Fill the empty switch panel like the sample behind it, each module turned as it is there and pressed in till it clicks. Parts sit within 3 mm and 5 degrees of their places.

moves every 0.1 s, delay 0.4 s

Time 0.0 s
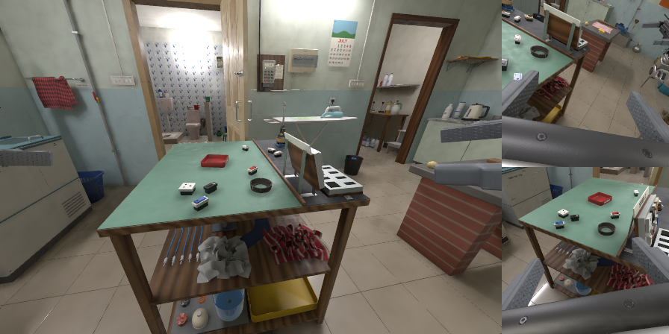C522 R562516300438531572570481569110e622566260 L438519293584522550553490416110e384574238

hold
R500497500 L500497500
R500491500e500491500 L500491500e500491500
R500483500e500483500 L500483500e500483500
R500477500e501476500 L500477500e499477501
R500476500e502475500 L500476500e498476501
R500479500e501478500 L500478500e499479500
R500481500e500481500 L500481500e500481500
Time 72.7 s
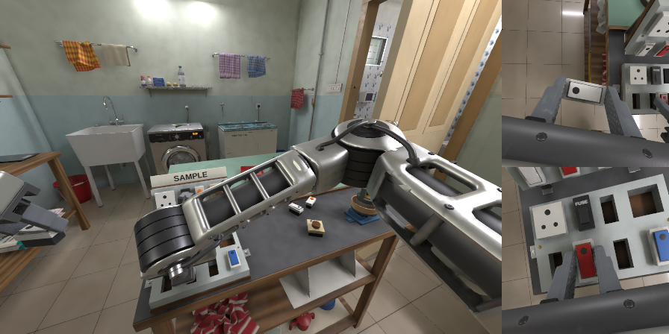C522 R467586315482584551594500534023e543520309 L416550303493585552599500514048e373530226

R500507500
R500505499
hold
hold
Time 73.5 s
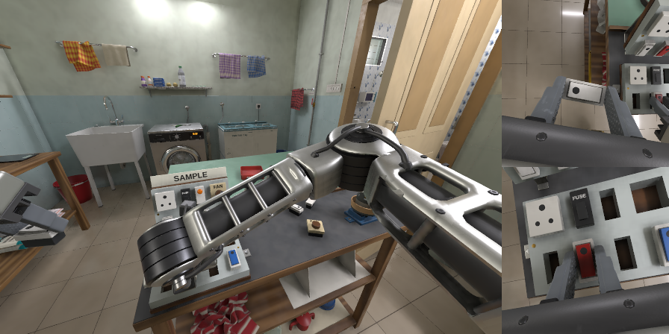C522 R467590315482584551594500534023e542521309 L416550303493585552599500514048e373530226

R500518499499500500500
R500516499
R500515499
hold
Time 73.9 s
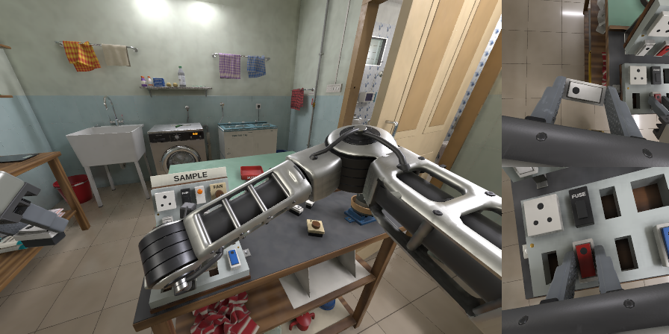C522 R467591315482584552594500534023e542522309 L416550303493585552599500514048e373531227

hold
R500509499
R500503499
R500500499
R500498499
hold
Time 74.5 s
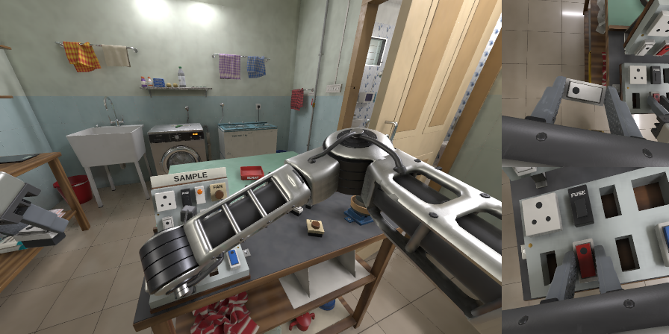C522 R467592316481583553594500533023e541523310 L416550303493585552599500514048e373531227

hold
R500498499499500500510
hold
hold
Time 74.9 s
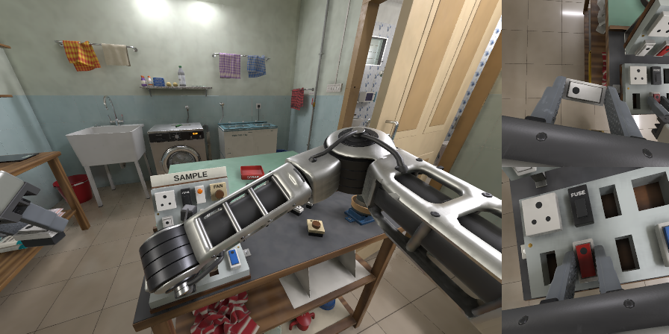C522 R467592315481583552594500533023e542523309 L416550303493585552599500514048e373530226

hold
R500495501 L504502501500502500500
R500484500 L510504503500506500500
R509476504500502500504 L521507506500512500500
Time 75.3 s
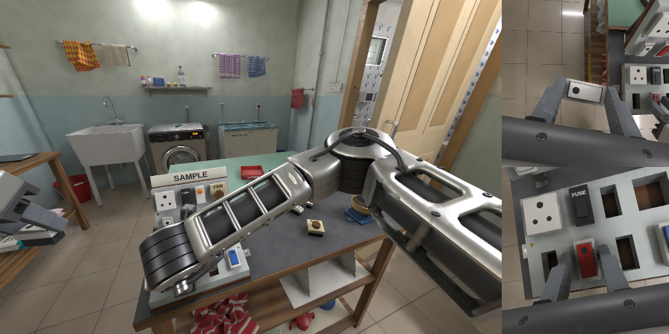C522 R467592315481584551594500534033e542523309 L416550303493585552599500514048e373530227

R523476510500504500500 L532511508500519500500
R537483517499506500507e537487500 L543514511500526500500
R549493522499508499500e545491499 L550517513500530500500
R555500525499509499507 L554519514500532499500
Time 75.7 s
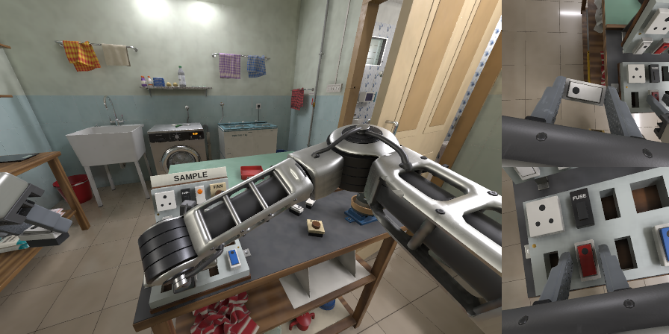C522 R467588315482584551594500533033e543521309 L418551303495585552600500510048e373530227

R557502526499510500500 L554519513500533499500
R557502526499510500507 L554518513501533499500e513504536
R557502525499510499500 L554519512501533499500e518503539
R557502525499510499507 L553519511500533500500
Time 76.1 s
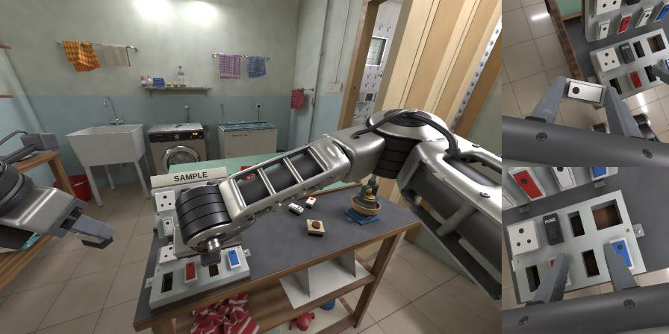C522 R482581322486584552597500525044e558516309 L436557308513585550596501473048e375531236

R557502526499510500500e544507481 L552518511500533500500
R557502526499510500508e540506479 L545520510501528500500
R556501525499510500500e537507478 L532525507501520499500
R554501524499509499505e532509479 L518526504500512499500
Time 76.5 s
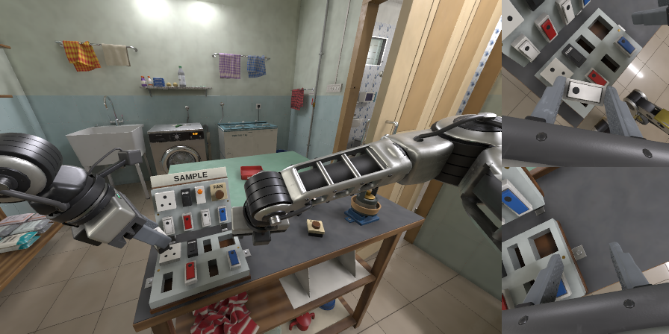C522 R508582333494585552599501510058e581518305 L460566314537585538571500430048e381532253

R549502522499509499500e526507481 L507522502500505500500
R540501518500507500503 L501515500
R529500513500505500500
R520500509500504500500
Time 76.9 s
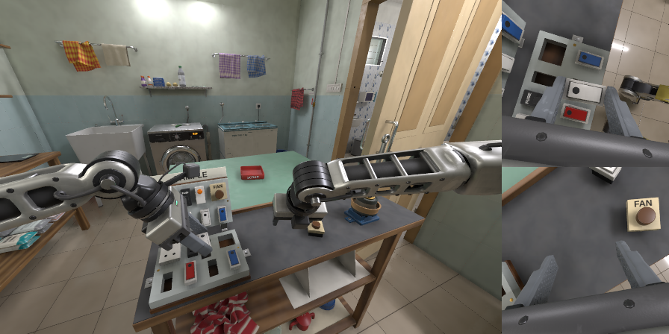C522 R533583344502586551600501495073e600521296 L479575318549585520537500407048e391537268

R512501505
R507500503 L500500500
hold
hold
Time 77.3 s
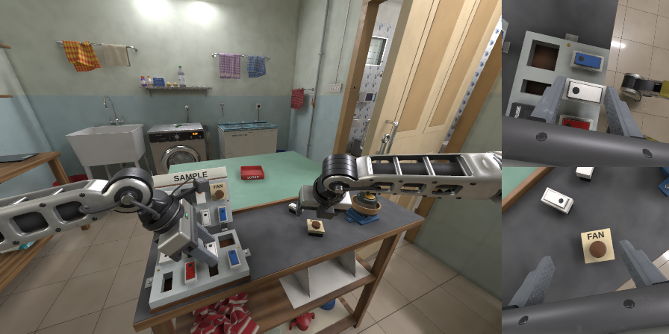C522 R551583352507587549599501485081e609524289 L481582318550585517533500405048e393541270

R499500500500501500500
hold
hold
L500505499
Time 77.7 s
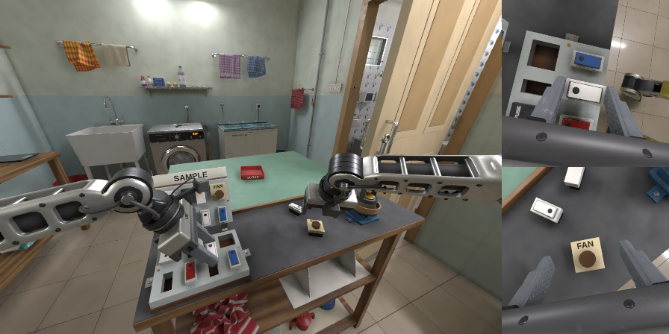C522 R555583353508587549599501483081e610525287 L481582318550585517533500406048e393540270

L500511499
L499512499
L499509500
L500507500
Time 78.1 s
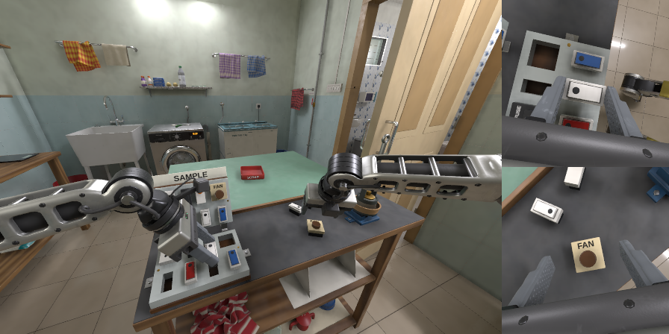C522 R555583353508587549598501482081e610525288 L481582318550585517533500406048e393540270

L500506500
L500506500
L500506500
L500507500
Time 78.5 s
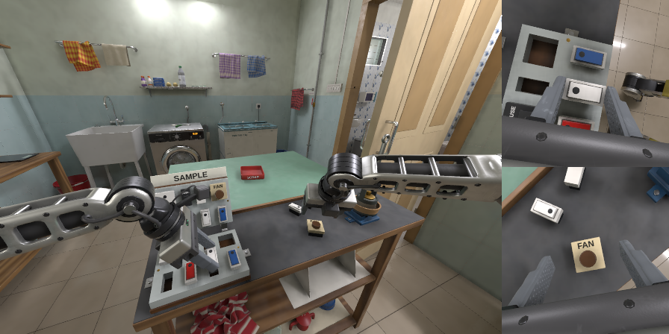C522 R554583353508587549598501482081e610525288 L481586318550585517533500406048e392543269

L500507500
L499506500
hold
hold
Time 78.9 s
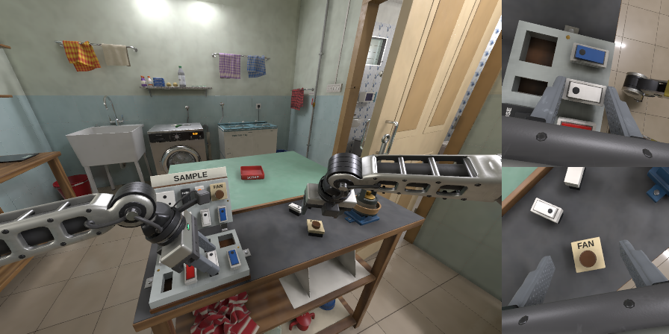C522 R554583353508587549598501482081e610525288 L481588318550585517533500406048e393544269

hold
L500507500
L500512500
L499516499
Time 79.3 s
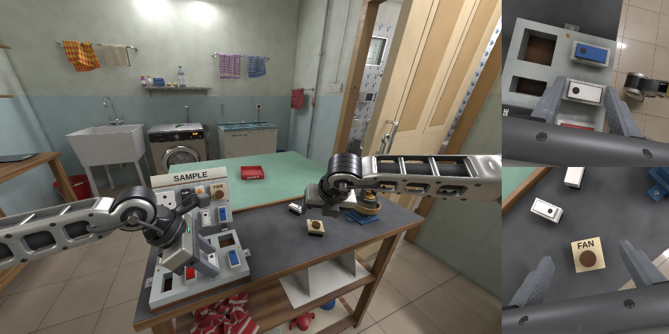C522 R554583353508587549598501482081e610525288 L481590318550585518533500406048e392545269

L499520499
L499517499
hold
hold
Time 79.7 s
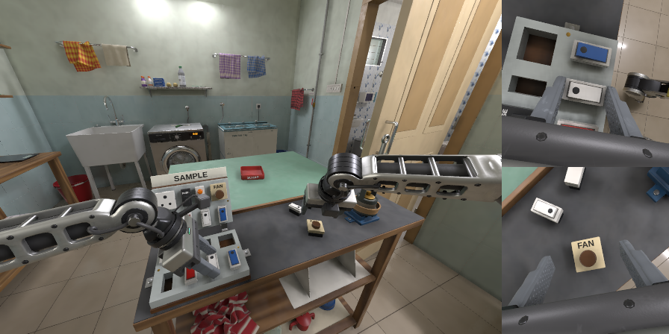C522 R554583354508587549598501482081e610525288 L481591318551584518533501406048e393545269

hold
L500510499
L500504499
L500501499
L500499499
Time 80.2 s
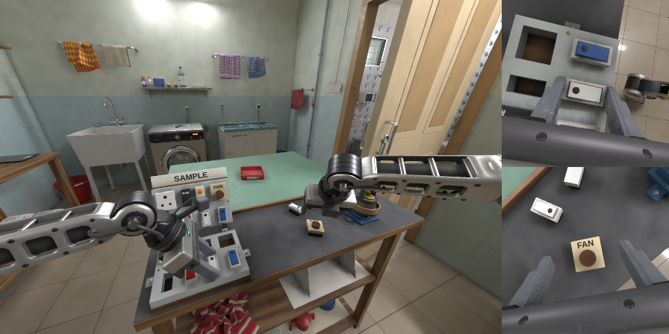C522 R554583354508587549598501482081e610525288 L481592318551584518533500406048e392546269

hold
L500498499
hold
hold
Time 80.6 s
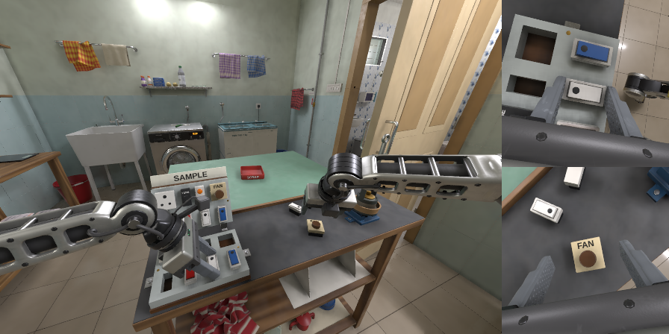C522 R554583353508587549598501482081e610525288 L481592318551584518533500406048e392546269

L499498499499500500510
hold
hold
L500500500
L500495501
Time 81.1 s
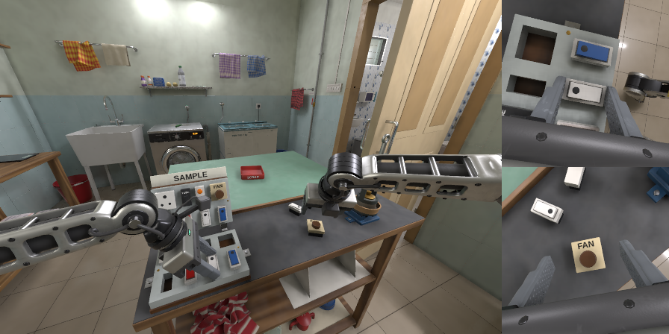C522 R554583353508587549598501482081e610525288 L481592318550585518533500406048e393546269

R500500500500500499500 L500485500
L497476500500497500500
L491472500500493500500
L484474501500485500500
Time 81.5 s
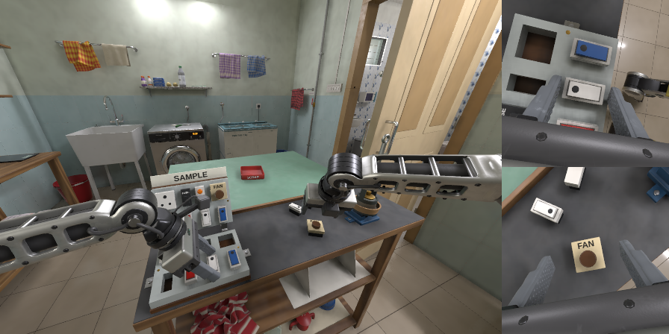C522 R554583353508587549598501482081e610525288 L481592318550585517533499406058e392546269

L477481502500476500500
L471485502500471500500e486484481
L468487502500469500500e487486481
R501500500 L467487501500469500500
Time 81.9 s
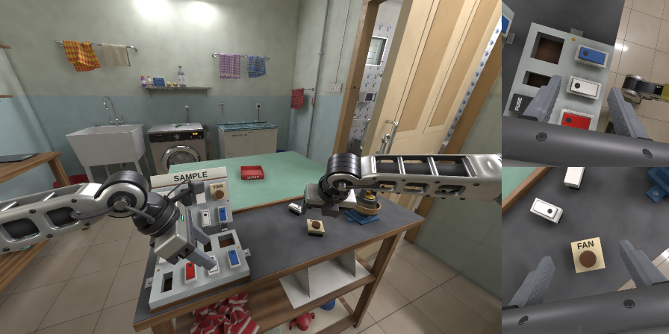C522 R554583353509587549598500482081e610525288 L478581318549585521541500409058e391541268

L466487501500469500500
L467488500500470500500
L470489500500472500500
L474491500500476500500
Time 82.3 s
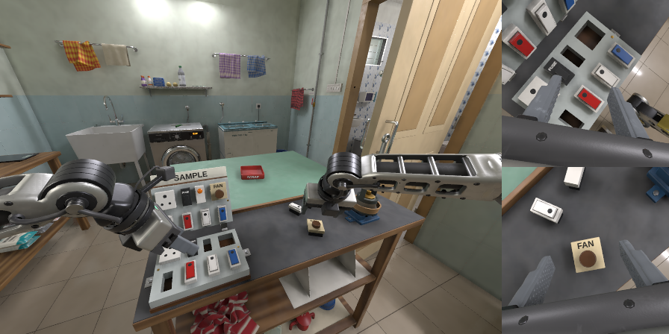C522 R554583353509587549598500482081e610525288 L465574319535585540576500435058e385535260

L479493499499481500500
L485495500499486500500
L490496500500491501500
L495498500500496501500
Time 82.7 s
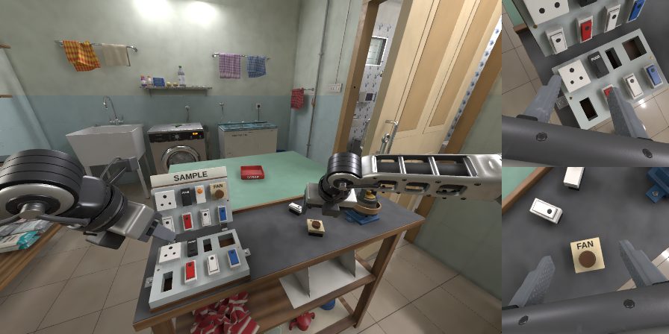C522 R555583353509587549598500482081e610525288 L451569319515584551596500473058e382532254

L498500500500499500500
hold
hold
L501500500500500500500
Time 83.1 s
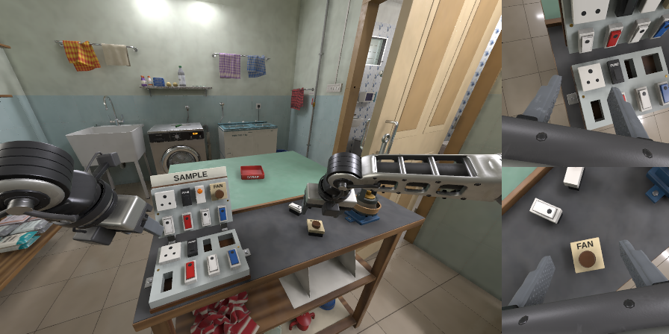C522 R555583353509587549598500482081e610525288 L445567318505585553600500491058e381531253

hold
hold
R499511502500501500489
R499522503501501500486
R499524503
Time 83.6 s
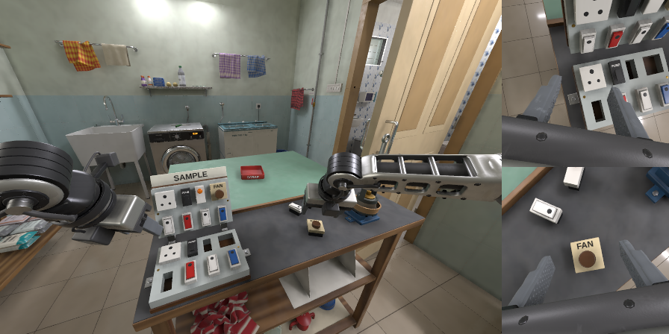C522 R555583353509587549598500482081e610525288 L445567319505585553600500492058e381531253

R500519502
R500516502e498502503
R500514501
hold
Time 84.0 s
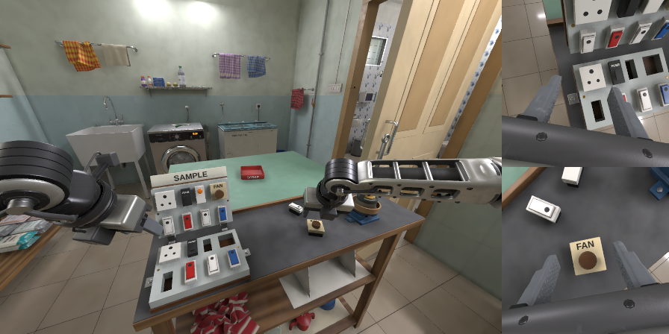C522 R554588354510586549598500481067e609527289 L445567319505585553600500492058e381531253

R500502500
hold
R500500500500500500460
R500500500500500500460
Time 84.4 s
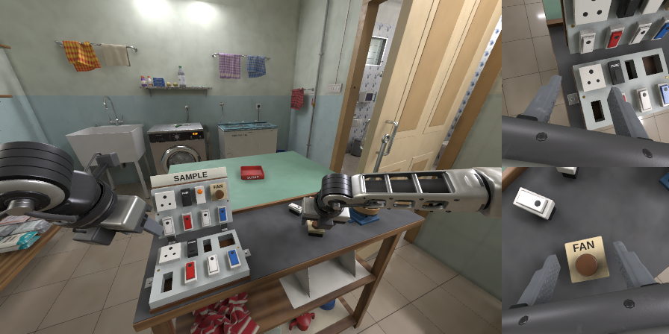C522 R554595355510586550598500481067e608529291 L445567319505585553600500492058e381531253

R500500500500500500460
R500500500500500500490
R500500500500500500490
R500500500500500500490
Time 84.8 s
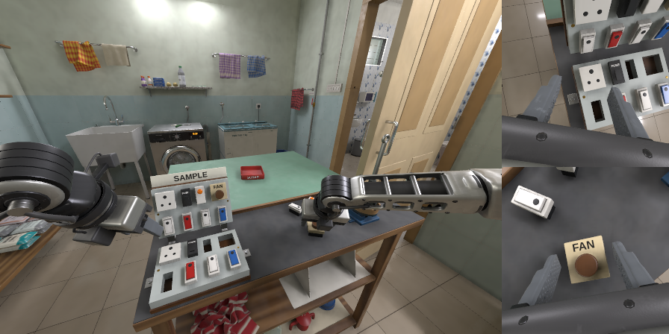C522 R554596355510586550598500481049e608529291 L445567319505585553600500492058e381531253

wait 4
R500489500
R498476499
R487469497499498500500
R473469494499494500500
R456477490500490500500e479485514
R443486487500488500500e470485520
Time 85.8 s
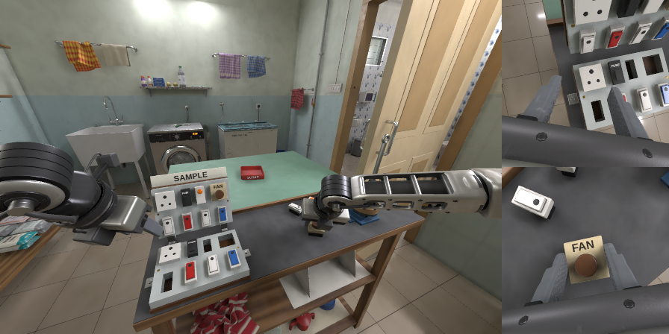C522 R554594355510586550598500481045e608528290 L445567319505585553600500492058e381531253

R438490486500487500500e465487522
R437491486500486500500e464488520
R438492485500486501500e461490518
R438491485500486501500
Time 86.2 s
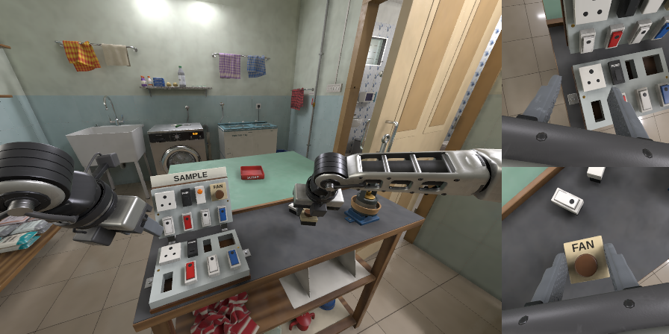C522 R543582352505587550599500490045e603523293 L445567319504585553600500492058e381531253

R438491485499486500500
R440493486499487500500
R449501488500489501500
R462510490500491501500e470503506
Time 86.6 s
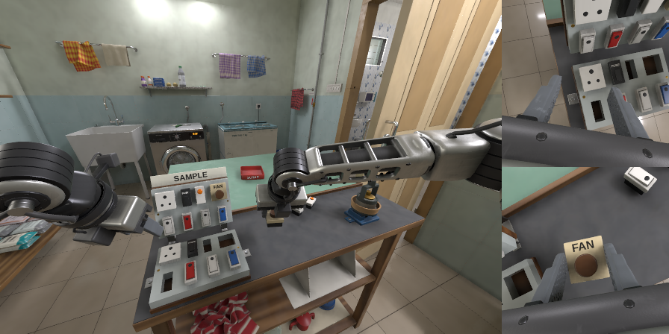C522 R519578347497587550600499508045e587517302 L445567319504585553600500492058e381531253

R479516495
R493518499
R500512500
hold
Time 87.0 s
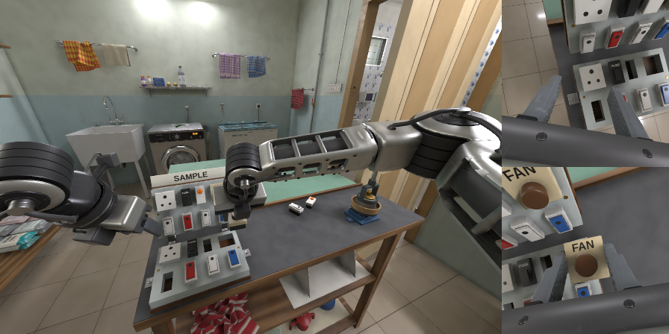C522 R492575341487587547596500527045e569516308 L445567319504585553600500492058e381531253

hold
hold
R501504502501499500500
R502508502
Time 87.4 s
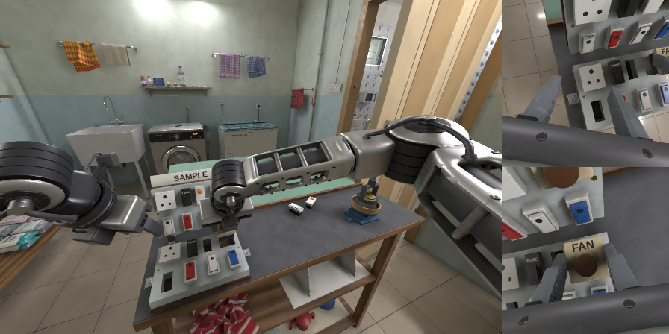C522 R484582339484587546594500533045e564519309 L445567319505585553600500492058e381531253

R501509501
R500508501
R500508500
R500506500
